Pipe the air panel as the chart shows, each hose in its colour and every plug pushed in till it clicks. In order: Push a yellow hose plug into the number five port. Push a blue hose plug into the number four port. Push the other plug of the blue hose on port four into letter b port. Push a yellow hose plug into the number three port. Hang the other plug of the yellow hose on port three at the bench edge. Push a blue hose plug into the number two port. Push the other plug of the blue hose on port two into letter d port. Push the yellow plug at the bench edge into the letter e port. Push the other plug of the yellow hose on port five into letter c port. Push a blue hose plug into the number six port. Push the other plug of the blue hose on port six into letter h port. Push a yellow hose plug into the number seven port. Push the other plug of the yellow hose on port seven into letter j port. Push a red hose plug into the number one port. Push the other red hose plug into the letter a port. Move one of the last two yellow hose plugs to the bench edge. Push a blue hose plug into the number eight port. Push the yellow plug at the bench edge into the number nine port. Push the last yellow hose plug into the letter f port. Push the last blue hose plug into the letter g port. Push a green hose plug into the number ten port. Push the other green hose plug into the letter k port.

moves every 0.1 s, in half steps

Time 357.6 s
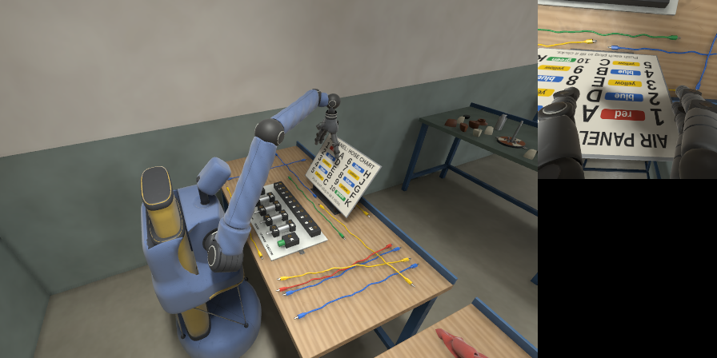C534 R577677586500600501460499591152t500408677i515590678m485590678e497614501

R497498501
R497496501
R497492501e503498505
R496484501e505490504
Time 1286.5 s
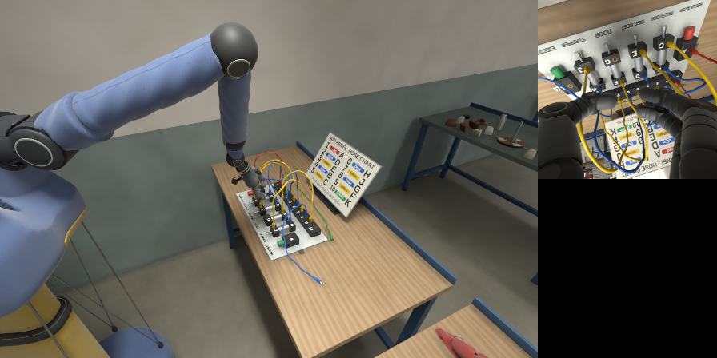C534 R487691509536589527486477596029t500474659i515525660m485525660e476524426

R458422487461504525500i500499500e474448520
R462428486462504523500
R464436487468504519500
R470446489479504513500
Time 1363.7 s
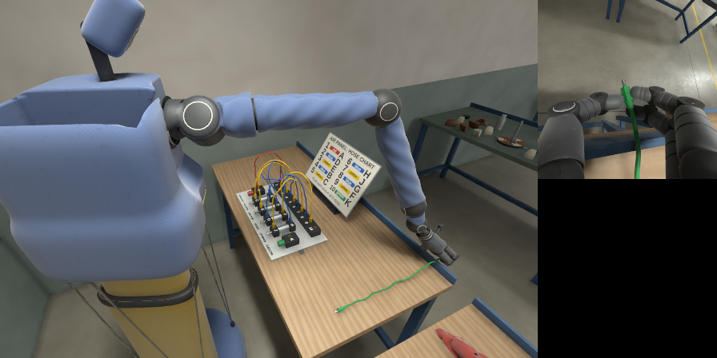C534 R688742447565576496531469410004t500484660i515513662m485508659e585574460

R496496500
hold
hold
hold
R501478498499500502500
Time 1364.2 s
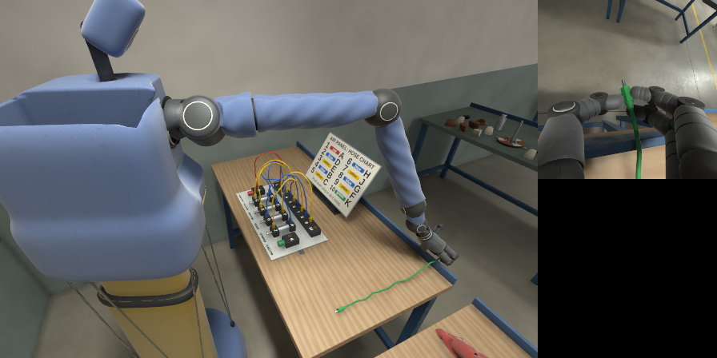C534 R688742447565576496531469410004t500484660i515513662m485509660e585574460

R502458501501500503500
R501432503502502505500
R496414500503504508500
R484394498504506512500
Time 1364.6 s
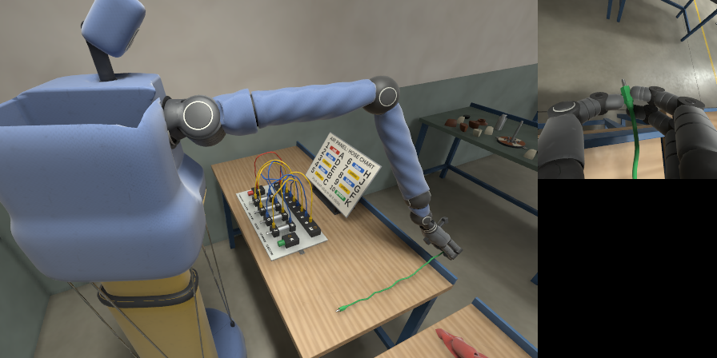C534 R688730448563578497531471409004t500484660i515513662m485509660e584563468

R471384497505508515500
R456382497506508517500
R441388496507510520500
R427400498508512523500
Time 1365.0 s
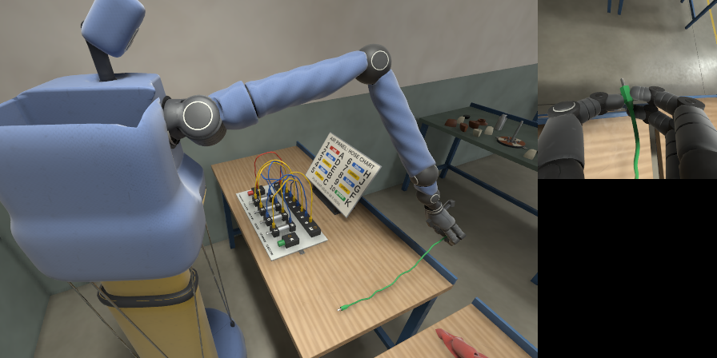C534 R679707447554584497528478406004t500484660i515513661m485510660e577542481

R419410502508512523500
R410420509507512525500
R403428515507514526500e465430529
R397438519504514528500e465438527
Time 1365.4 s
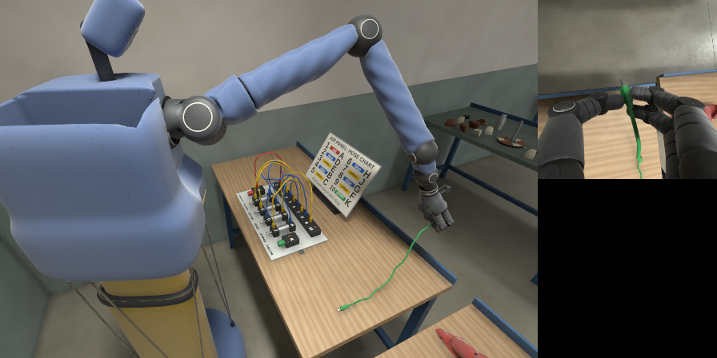C534 R661691449539592497522487403004t500484660i515513661m485510660e568524488

R394448522504514528500e468446519
R391456523506516528500e469450511
R390460522506516528500e471454508
R389466524503516529500e474460507
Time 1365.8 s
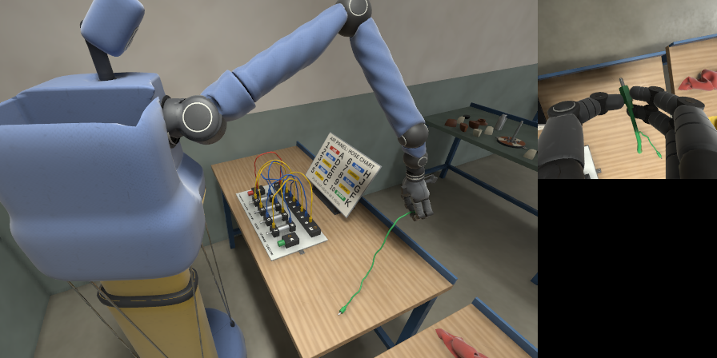C534 R639682454522597497513494401004t500484659i515512661m485510660e560510493

R387472523503516529500e477464504
R386480520503518529500e483472500
R383488517502518531500
R381500512501516530500
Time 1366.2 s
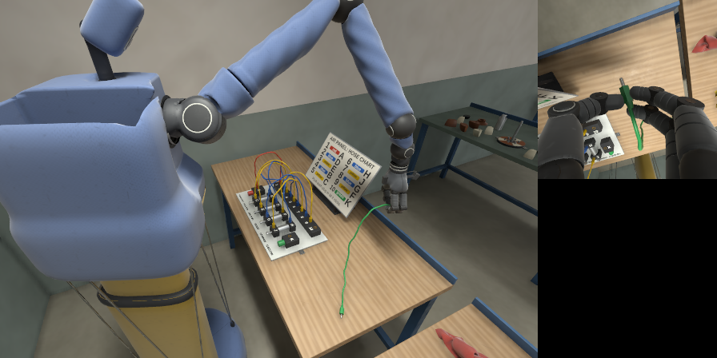C534 R618678458506600497504497400004t500484659i515512661m485510661e553501494

R383512511499516528500
R387530517499516528500e515518495
R392542525499516530500
R399552535498514527500
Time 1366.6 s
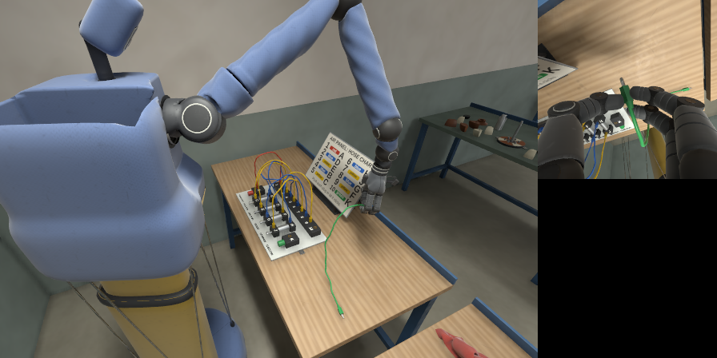C534 R592683463484599497492496400004t500484659i515512661m485510661e553501494

R406556544498514525500
R408560551496514524500
R411562554496514524500e537556494
R415562556497512523500
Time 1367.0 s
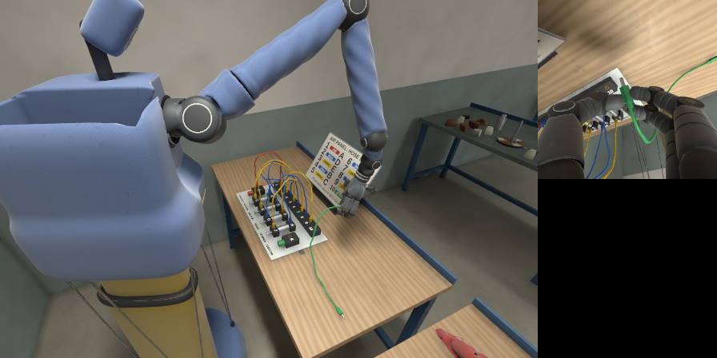C534 R573696473467594497483491402004t500484659i515512661m485510661e559509493

R418566557496510520500
R421572556497510518500
R426576554498510516500
R441572543497508512500e543584485
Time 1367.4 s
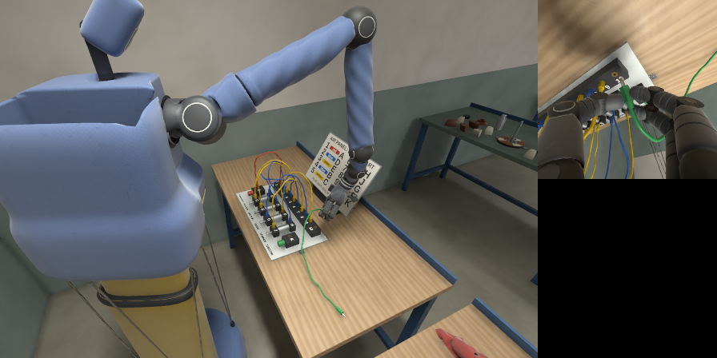C534 R557711485455589498477486404004t500484659i515512661m485510661e567523490

R459564531499504508500e536576486
R475550518500502504500e529566488
R486536507
R493516501500502500500
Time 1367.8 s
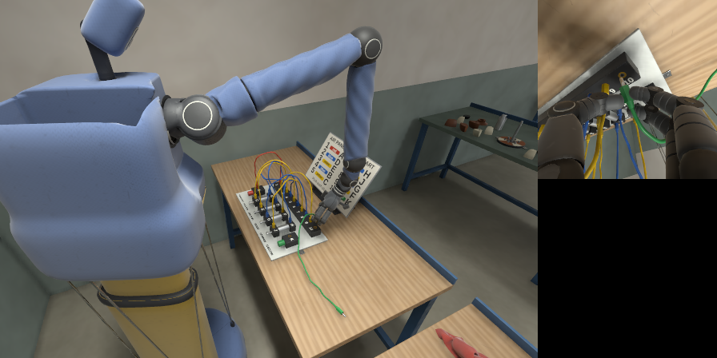C534 R551722490451587498476484404004t500485659i515511661m485510661e572534489

hold
R499498497
hold
hold
